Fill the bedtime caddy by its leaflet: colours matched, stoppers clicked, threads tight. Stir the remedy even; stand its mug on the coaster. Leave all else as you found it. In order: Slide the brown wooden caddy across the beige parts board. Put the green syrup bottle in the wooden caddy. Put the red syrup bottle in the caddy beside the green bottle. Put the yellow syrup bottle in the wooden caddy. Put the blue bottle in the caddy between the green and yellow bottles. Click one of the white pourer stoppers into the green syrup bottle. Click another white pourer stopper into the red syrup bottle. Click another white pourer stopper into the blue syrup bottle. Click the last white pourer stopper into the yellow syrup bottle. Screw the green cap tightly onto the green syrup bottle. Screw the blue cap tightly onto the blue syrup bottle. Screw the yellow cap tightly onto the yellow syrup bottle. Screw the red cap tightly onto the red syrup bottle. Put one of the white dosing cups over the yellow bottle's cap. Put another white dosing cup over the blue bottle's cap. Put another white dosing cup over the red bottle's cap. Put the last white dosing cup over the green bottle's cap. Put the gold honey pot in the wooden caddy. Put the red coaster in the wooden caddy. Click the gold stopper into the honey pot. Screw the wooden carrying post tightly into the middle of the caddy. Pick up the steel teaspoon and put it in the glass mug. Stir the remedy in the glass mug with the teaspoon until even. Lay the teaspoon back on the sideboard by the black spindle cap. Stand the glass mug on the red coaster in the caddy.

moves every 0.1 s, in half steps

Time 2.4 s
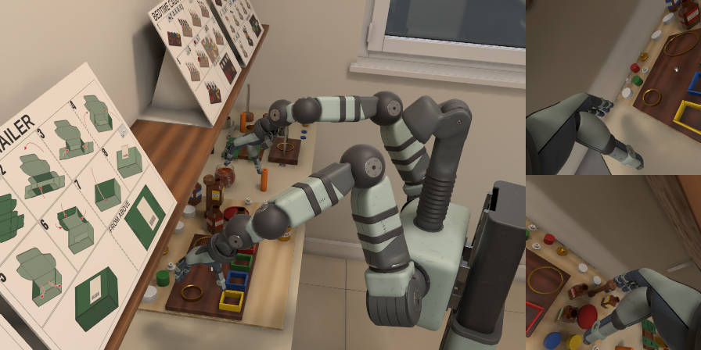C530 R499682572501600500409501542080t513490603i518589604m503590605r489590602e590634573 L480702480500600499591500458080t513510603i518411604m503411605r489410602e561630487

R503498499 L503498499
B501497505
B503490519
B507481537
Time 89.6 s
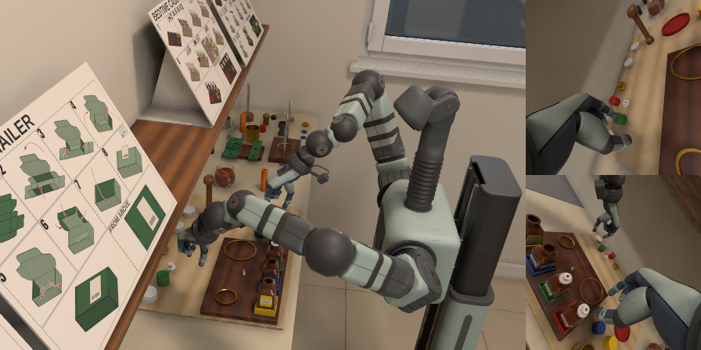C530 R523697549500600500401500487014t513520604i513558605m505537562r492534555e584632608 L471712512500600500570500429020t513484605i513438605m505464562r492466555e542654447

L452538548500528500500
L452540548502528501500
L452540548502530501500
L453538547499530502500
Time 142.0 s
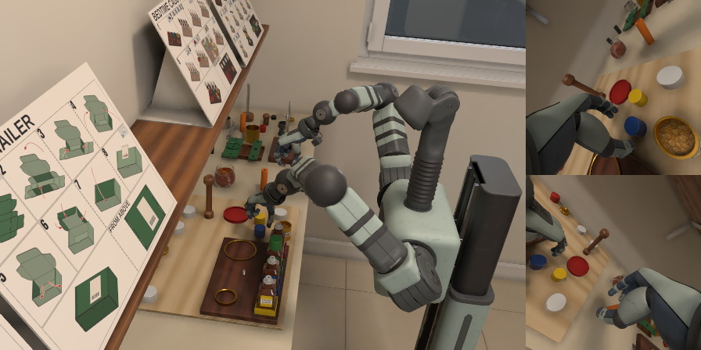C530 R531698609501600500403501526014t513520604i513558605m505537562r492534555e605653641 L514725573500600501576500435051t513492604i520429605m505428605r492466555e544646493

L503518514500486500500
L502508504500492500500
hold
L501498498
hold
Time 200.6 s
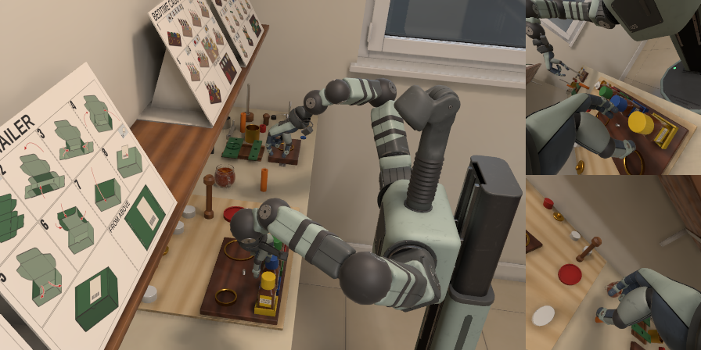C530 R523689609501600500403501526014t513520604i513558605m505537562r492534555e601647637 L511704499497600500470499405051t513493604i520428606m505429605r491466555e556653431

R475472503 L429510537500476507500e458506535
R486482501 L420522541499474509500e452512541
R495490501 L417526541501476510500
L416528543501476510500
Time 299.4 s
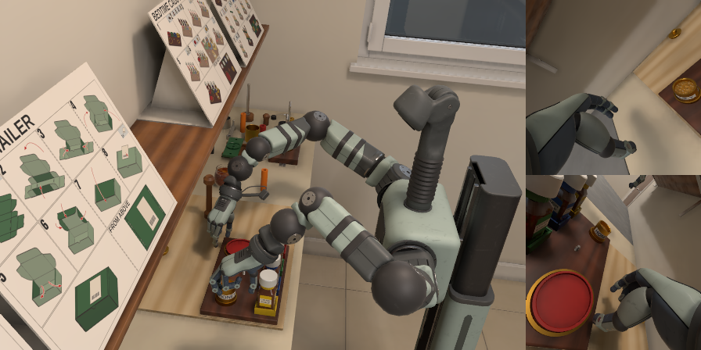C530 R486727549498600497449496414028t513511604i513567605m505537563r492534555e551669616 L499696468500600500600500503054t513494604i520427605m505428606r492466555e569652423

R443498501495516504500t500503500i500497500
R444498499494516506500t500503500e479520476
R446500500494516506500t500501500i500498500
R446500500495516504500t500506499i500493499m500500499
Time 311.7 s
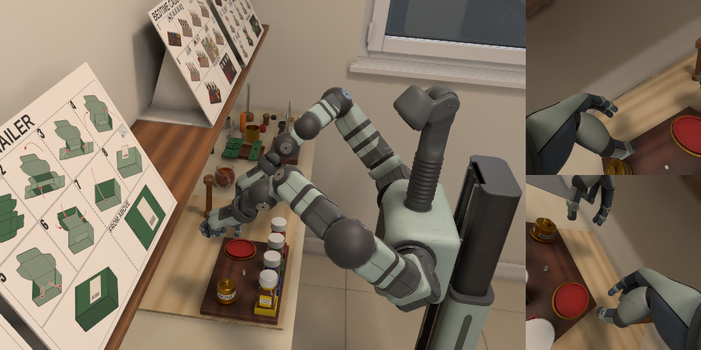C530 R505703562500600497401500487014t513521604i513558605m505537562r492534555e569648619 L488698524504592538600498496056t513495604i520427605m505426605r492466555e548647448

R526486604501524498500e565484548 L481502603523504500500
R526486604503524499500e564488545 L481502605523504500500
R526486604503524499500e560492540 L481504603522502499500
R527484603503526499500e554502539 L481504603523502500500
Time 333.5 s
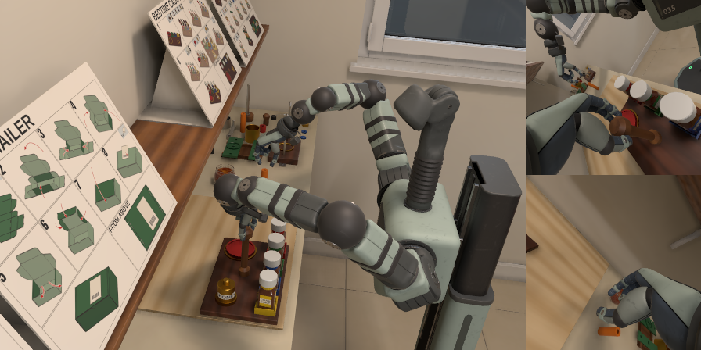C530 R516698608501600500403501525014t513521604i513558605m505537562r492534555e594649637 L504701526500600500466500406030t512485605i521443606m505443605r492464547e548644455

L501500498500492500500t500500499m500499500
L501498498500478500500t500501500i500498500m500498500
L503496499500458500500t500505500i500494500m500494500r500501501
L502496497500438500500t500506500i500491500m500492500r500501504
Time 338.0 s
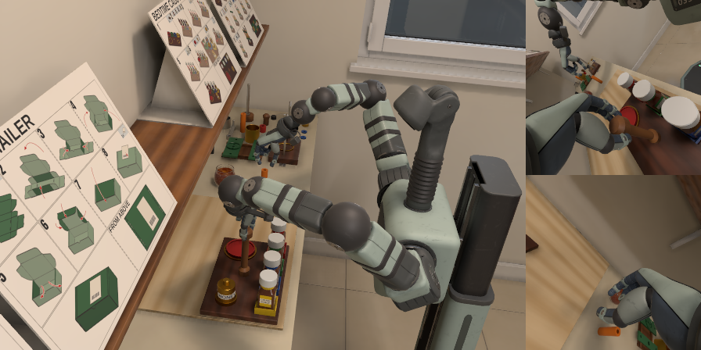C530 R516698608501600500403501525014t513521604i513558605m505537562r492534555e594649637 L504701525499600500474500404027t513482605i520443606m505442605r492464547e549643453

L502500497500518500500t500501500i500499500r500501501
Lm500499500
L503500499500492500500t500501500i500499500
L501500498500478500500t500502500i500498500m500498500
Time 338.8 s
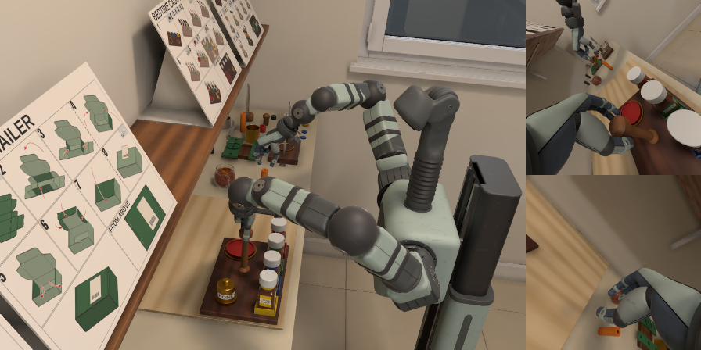C530 R516698607501600500403501525014t513521604i513558605m505537562r492534555e594649637 L503701525500600500512500401042t513489605i520434606m505433605r492466551e553642448

L503498499500394500500r500501504
L503498499500390500500
L500498500500392500500
L500500500500392500500
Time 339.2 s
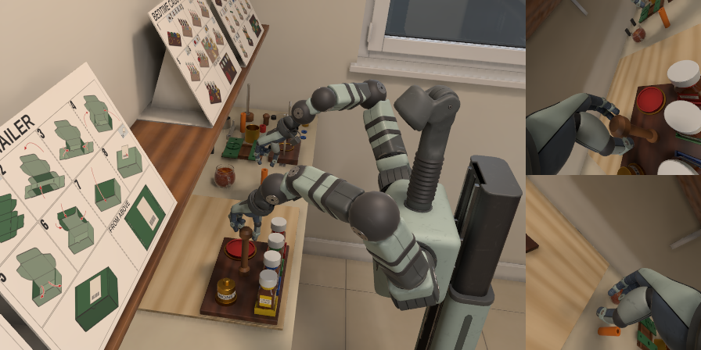C530 R516698607501600500403501525014t513521604i513558605m505537562r492534555e594649636 L503700525500600500580500440043t513489605i520433606m505433605r492467555e562634453

L500500500499390502500e520462607
L500498500499392502500
L500498500500392500500
L501500498500394500500t500499500i500501500m501501500r500500501
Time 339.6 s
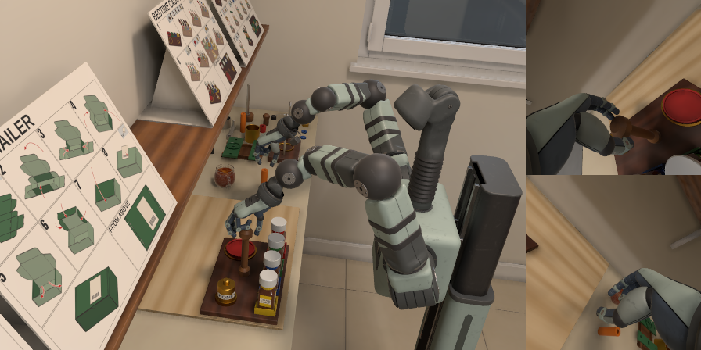C530 R516698608501600500403501525014t513521604i513558605m505537562r492534555e594649636 L503700525500600500598500518043t513489605i520433606m505433605r492467555e566628478

L503502499500406500500t500495500i500505500m501504500
L503502499500422500500i500506500m500505500
L502500497500444500500t500495500i500506500m500505500
L502500497500464500500t500495500i500507500m500505500e504516551
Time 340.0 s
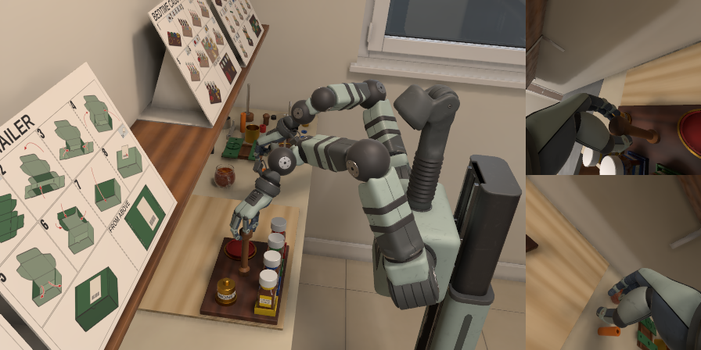C530 R516698608501600500403501525014t513521604i513558605m505537562r492534555e594649636 L503701525500600500572500569033t513484605i520439606m505437605r492467556e565632498

L502498497500482500500t500495500i500507500m500505500
L502498497500494500500t499500500i500507500m500505500
Lt500497499i499504499m500501499
Lt501490498i499506498m500503499r500499499
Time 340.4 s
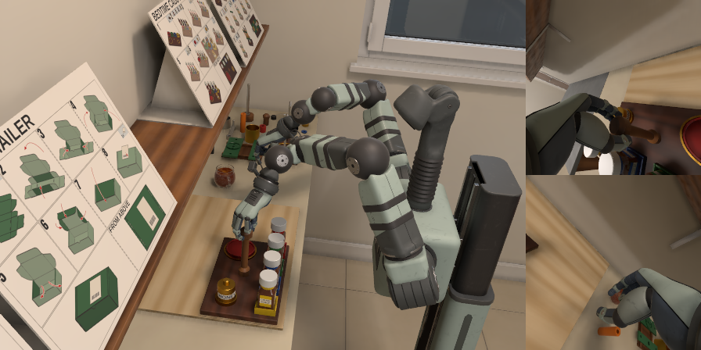C530 R516698607501600500403501525014t513521604i513558605m505537562r492534555e594649636 L503701525500600500566500575029t513484605i521443606m505441606r492467556e566633502

L503498499t501482496i498508497m500505498r500500497
Lt502480495i498510497m500507498
Li498511497r500500498
Lm500508497r500500498
Lr500500498
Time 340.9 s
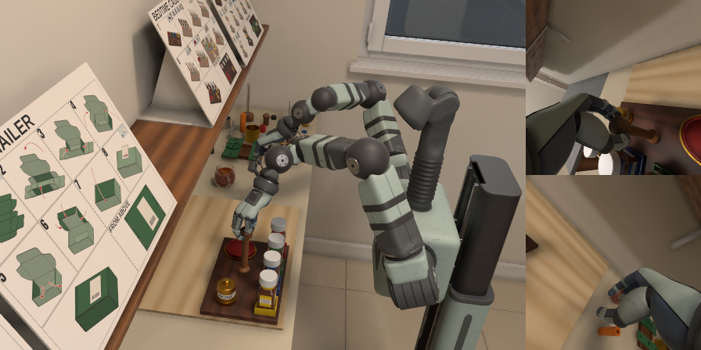C530 R516698608501600500403501525014t513521604i513558605m505537562r492534555e594649636 L503701525500600500566500575027t513482604i520443606m506441605r492466552e566633502

L501498498500510500500r500500498
L501498498500522500500
L503500499500542500500r500500498
L503500499500564500500
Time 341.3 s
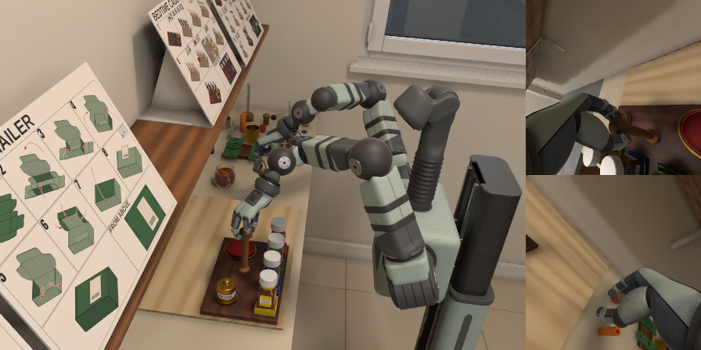C530 R516698608501600500403501525014t513521604i513558605m505537562r492534555e594649636 L503701525500600499578501563027t513482605i520443606m506442605r492466550e567631496

L503500499500584500500
L503500499500598500500t501482495r500499498e487490378
L503500499500606500500
L503500499503608499500
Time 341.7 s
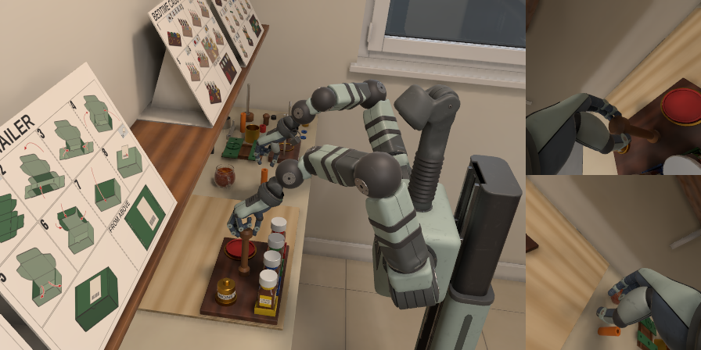C530 R516698607501600500403501525014t513521604i513558605m505537562r492534555e594649636 L503701525499600499600501497027t513482604i520443606m506442605r492465548e566628472

L505500499502608501500
L505500499500606500500r500499499e468546397
L504500498500606500500
L504500498500608500500
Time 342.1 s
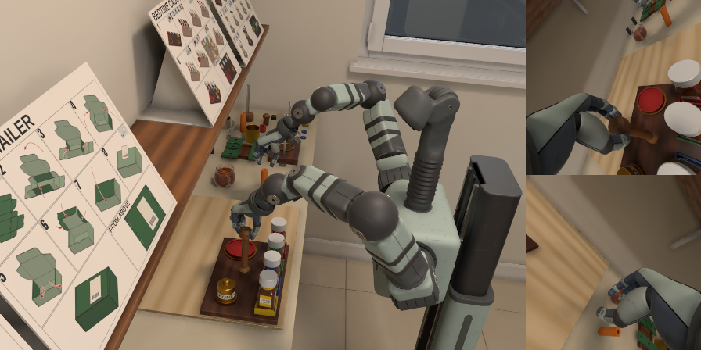C530 R516698607501600500403501525014t513521604i513558605m505537562r492534555e594649637 L503701525499600500567500426027t512482604i520443606m506441605r492465547e560637450

L504498498499608502500
L504500498499606502500
L502500497502594501500
L502500497500580500500t502484496i499510497m499507498
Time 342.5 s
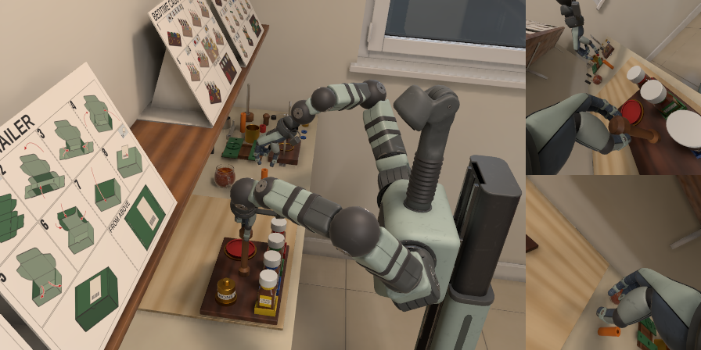C530 R516698607501600500403501525014t513521604i513558605m505537562r492534555e594649637 L504701525499600500497500400027t513482604i520443606m506441605r492464547e552643449

L502500497500558500500t501493499i500505499m500503499
L503500499500536500500t499500500i499500500m501500500
L504500498500518500500t499501500i499500500m501499500
Li500499500m500499500
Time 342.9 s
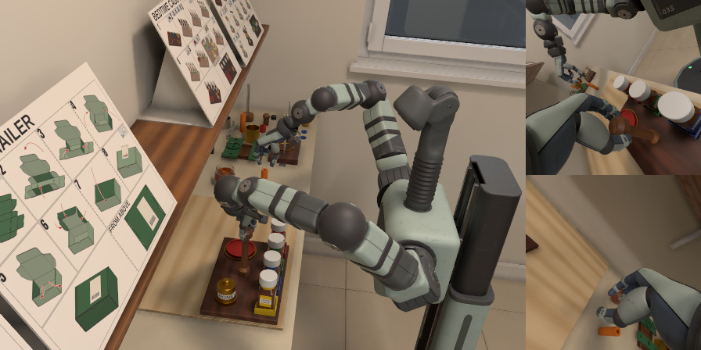C530 R516698608501600500403501525014t513521604i513558605m505537562r492534555e594649637 L504701525499600501466500406030t513483605i520442606m506440605r492464547e548644454

L501498498500492500500t500501500i500499500m500499500
L500498500500478500500t500502500i500498500m500498500
L500496500500458500500t500506500i500494500m500495500r500501501
L501496498498438499500i500491499m500494500r500501504
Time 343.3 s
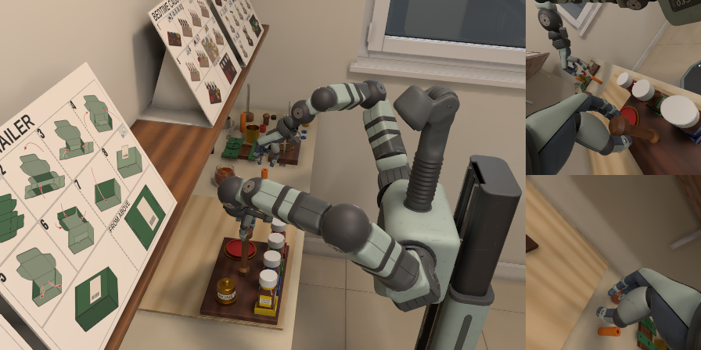C530 R516698607501600500403501525014t513521604i513558605m505537562r492534555e594649637 L503701525499600500482500402035t512486605i520439606m506437605r492465547e550643452

L501496498499416497500t500503500i500494499r500501506e528490468
L502498501500402500500r500501506
L503498499500394500500r500501504
L503498499500392500500r500500503
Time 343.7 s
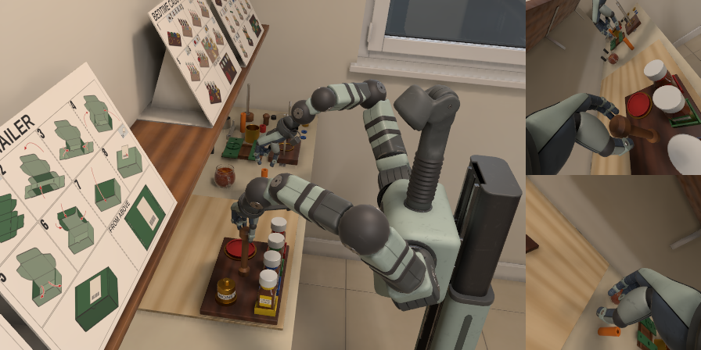C530 R516698607501600500403501525014t513521604i513558605m505537562r492534555e594649637 L503701525500600500550500413043t512489604i520433605m506433605r492466554e558639447

L500498500500392500500
L500498500499390502500
L500500500499392502500e521464606
L500500500500392500500
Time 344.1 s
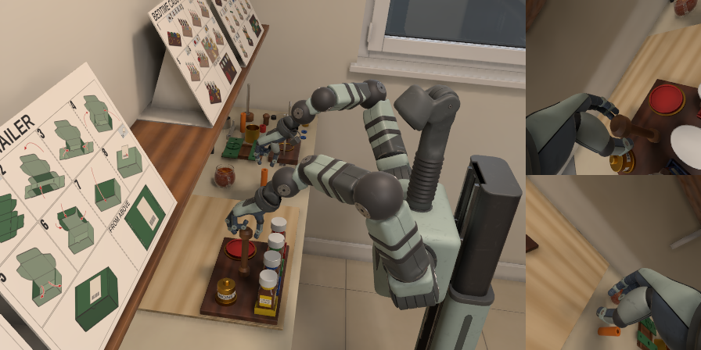C530 R516698608501600500403501525014t513521604i513558605m505537562r492534555e594649636 L503701525500600499599500487043t512489604i520433605m506433605r492466555e565629470

L501500498500392500500
L501500498500392500500t500499500m499501500
L503500499500404500500t500496500i500504500m499504500
L503500499500422500500t500495500i500505500m500505500
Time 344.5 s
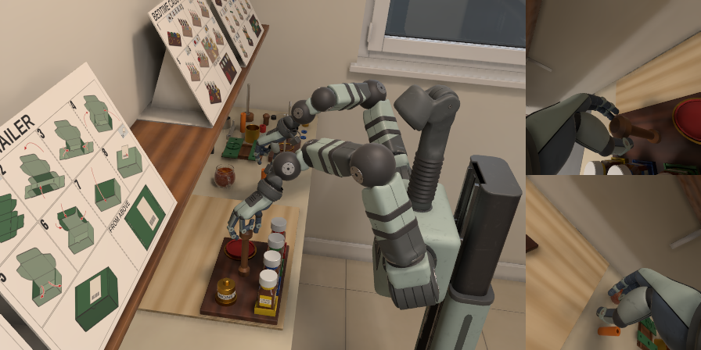C530 R516698608501600500403501525014t513521604i513558605m505537562r492534555e594649636 L503701525500600500582500558039t512487605i520435605m505435605r492466555e565631495

L502500497500444500500t500495500i500505500m500505500e504520575
L502500497500466500500t500496500i500505500m500505500
L502498497500482500500t500496500i500504500m500505500
Lt500501500i500505500m500505500
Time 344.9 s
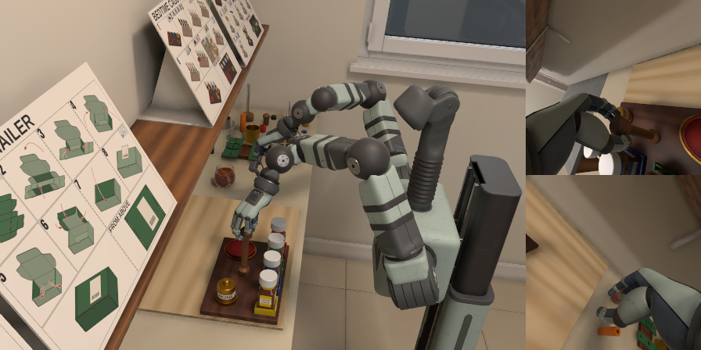C530 R516698608501600500403501525014t513521604i513558605m505537562r492534555e594649636 L503701525500600500566500575030t512483605i520440605m505440605r492466555e566633501

L501500498i500504500m501500500
Lt500498500i500499500m500501500
Lt501490499i499501500m500503499r500500499
Lt501485497i499505499m499507498r500500497
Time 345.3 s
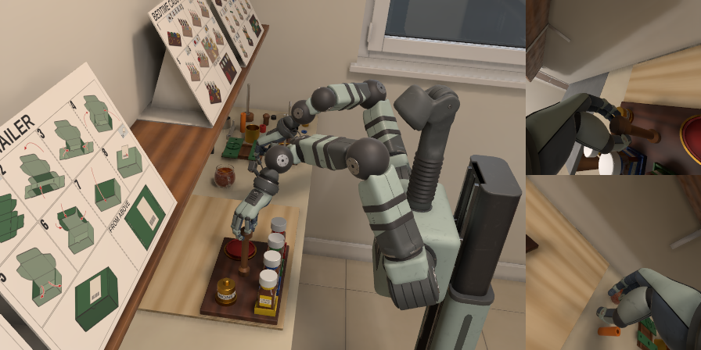C530 R516698608501600500403501525014t513521604i513558605m505537562r492534555e594649636 L503701525500600500566500575029t512482605i520441605m505441606r492466555e566633502

Lt501484496i499508498m500508497
Lt501484496i499509498m500510497
Li499509498r500500498
L501498498500510500500r500500498
L501500498500522500500r500500498
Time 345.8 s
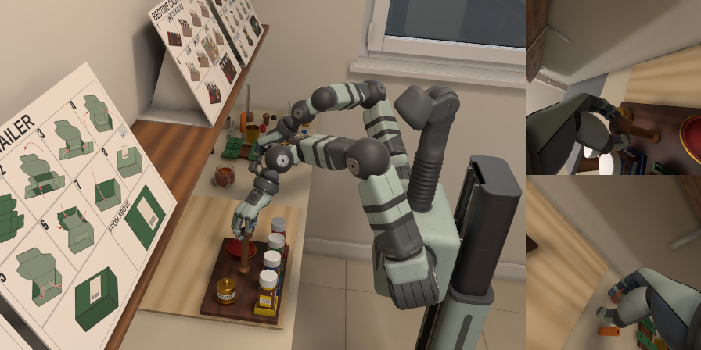C530 R516698608501600500403501525014t513521604i513558605m505537562r492534555e594649636 L503701525500600499570500572027t512482604i520442605m505442605r492466551e567632499

L501500498500542500500
L501502498500564500500t501483496r500500498
L501502498500584500500
L501502498501598498500r500500498e488490381
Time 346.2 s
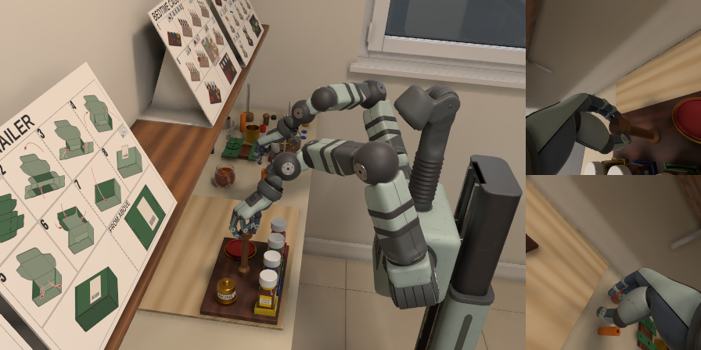C530 R516698608501600500403501525014t513521604i513558605m505537562r492534555e594649636 L503701525500600499593501536027t512482605i520442605m505442605r492466549e568628486

L503502499501606498500t501482496r500499498e473508365
L503502499502608501500
L503500499502606501500
L503500499500608500500
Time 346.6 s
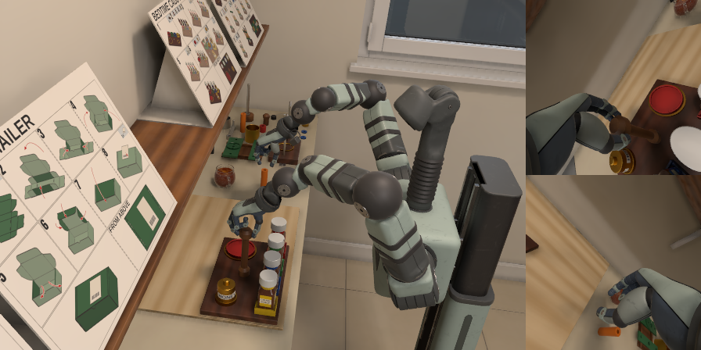C530 R516698607501600500403501525014t513521604i513558605m505537562r492534555e594649637 L503701525499600499591500458027t512482605i520442605m505442605r492465547e563632459

L503502499500608500500r499499499
L503502499500608500500
L503500499500608500500
L503500499500606500500
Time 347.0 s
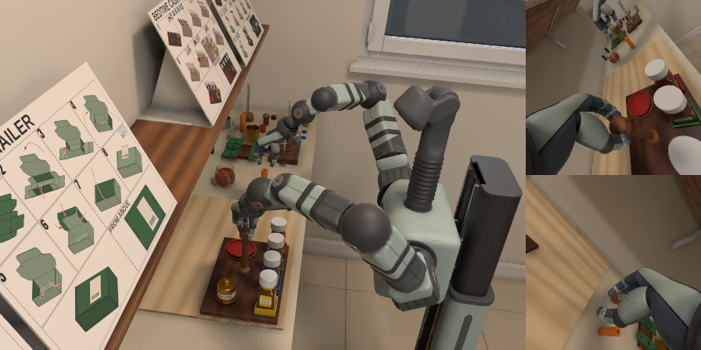C530 R516698607501600500403501525014t513521604i513558605m505537562r492534555e594649637 L503701525499600500533500405027t512482605i520442605m505442605r491464546e556640448

L503502499500594500500
L503502499500580500500t501484496
L501500498500560500500t500493499i500503499m500504499
L501500498500536500500t499500500i500499500m500499500
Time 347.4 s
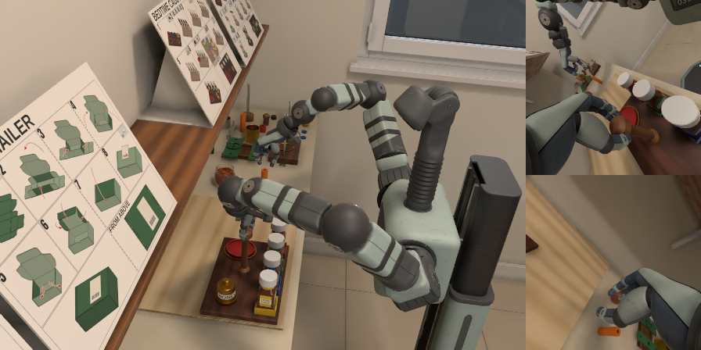C530 R516698607501600500403501525014t513521604i513558605m505537562r492534555e594649637 L503701525499600500473500404027t513482605i520442605m505442606r491464546e549644453

L503502499500518500500t500501500
Li500499500m500499500
L501500498500492500500t500501500m500499500
L501498498500478500500t500501500i500498500m500498500
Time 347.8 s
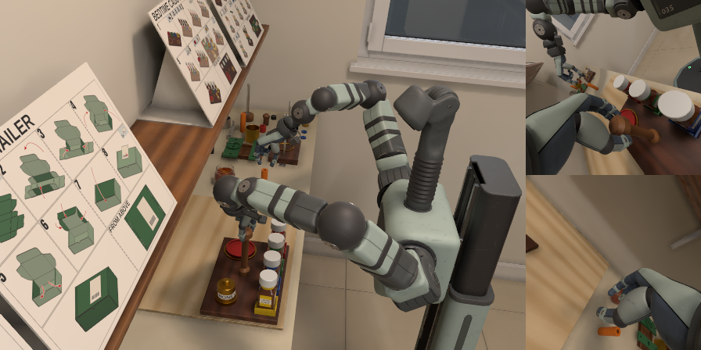C530 R516698607501600500403501525014t513521604i513558605m505537562r492534555e594649637 L503701525499600501468500405031t513484605i520440605m505440606r491464546e548644454

L503496499500458500500t500505500i500495500m500494500r500501501e513500475
L503496499500438500500t500506500i500493500m500493500r500501504
L501496498500416500500t500503500r501502507
L501496498501402498500r501501506
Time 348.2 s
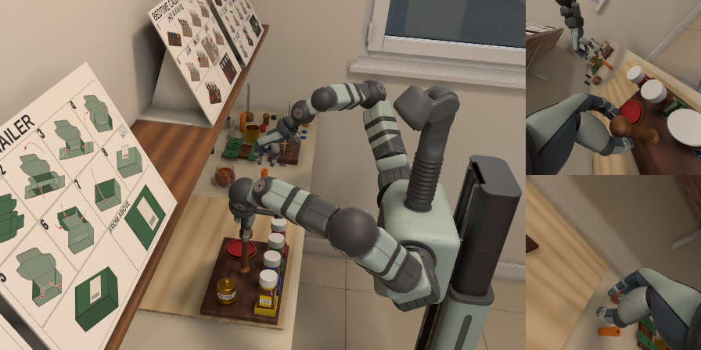C530 R516698607501600500403501525014t513521604i513558605m505537562r492534555e594649637 L503701525499600500512500401042t513489605i520434605m505434606r491465550e553642448

L503498499501394498500r500501505
L502500501500392500500
L500500500500392500500e527458556
L500498500500392500500
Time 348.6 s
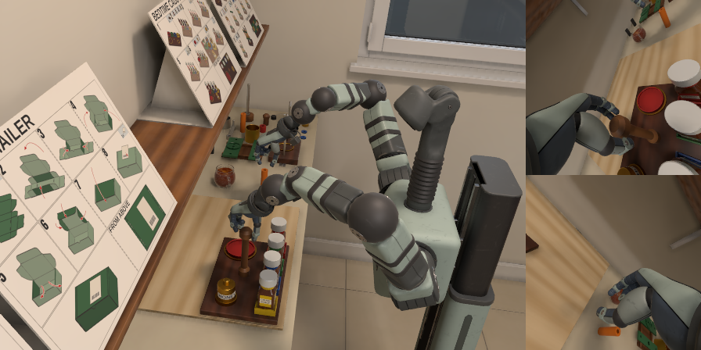C530 R516698607501600500403501525014t513521604i513558605m505537562r492534555e594649636 L503701525500600500580500440043t513489605i520433605m505433606r491466555e561635453

L501498498500390500500
L501500498498392499500
L501500498498392499500
L500500500500394500500t500499500i500501500m500501500
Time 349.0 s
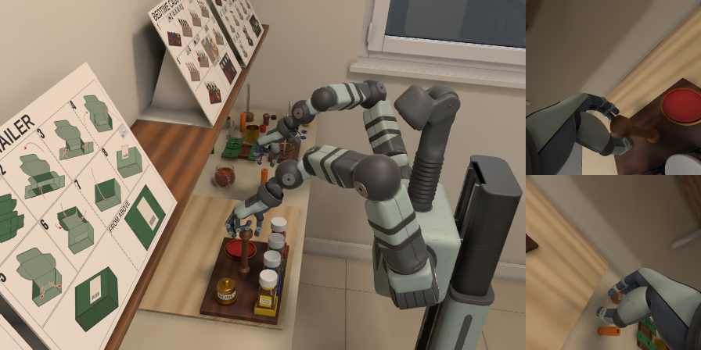C530 R516698608501600500403501525014t513521604i513558605m505537562r492534555e594649636 L503701525500600500596500527043t513489605i520433605m505433606r491466555e566629485

L503500499500404500500t500495500i500504500m500505500
L503500499500422500500i500505500m500506500
L502500497500444500500t500495500i500505500m500506500e501522575
L502500497500464500500t500495500i500505500m500506500
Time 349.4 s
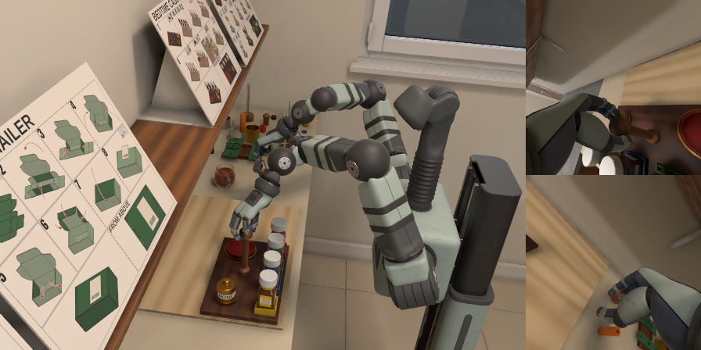C530 R516698608501600500403501525014t513521604i513558605m505537562r492534555e594649636 L503701525500600500572500569033t513484605i520438605m505439606r491466555e566632499

L502498497500482500500t500495500i500505500m500506500
Lt500500499i500505500m500501499
Li500505500
Lt500492499i499502500m500505499
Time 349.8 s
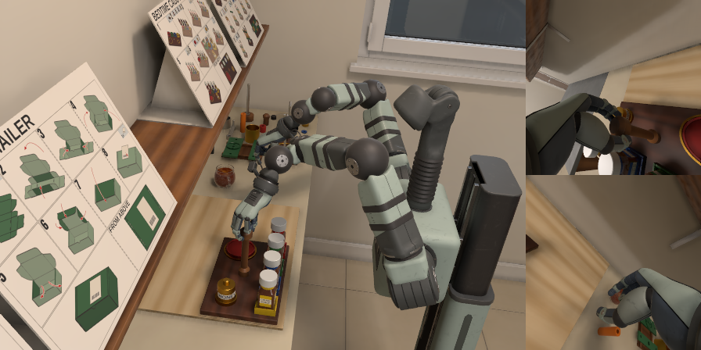C530 R516698607501600500403501525014t513521604i513558605m505537562r492534555e594649636 L503701525500600500566500575029t512484604i520443606m505441605r491466555e566633501

Lt501485497i499504498m500508498r500499498
Lt501484497r500500497
Li499505499
Lr500500498
Li499506499m499508498r500500498
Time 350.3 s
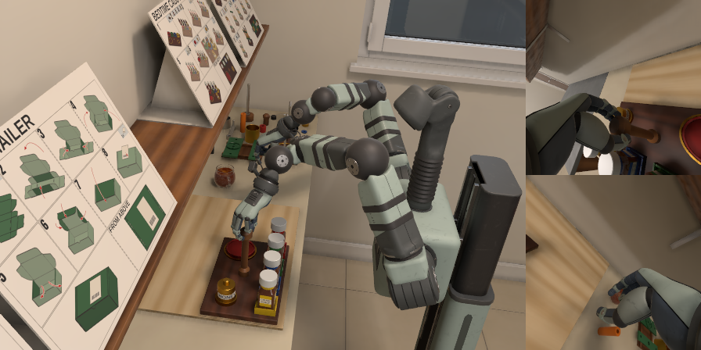C530 R516698608501600500403501525014t513521604i513558605m505537562r492534555e594649636 L503701525500600500566500575027t513482604i520442605m505442606r491466552e566633502

L501498498500508500500t501485497r500500498
L501500498500522500500m500508497r500500498
L501500498500542500500r500499498
L501502498500564500500t501484496i499507498r500499498
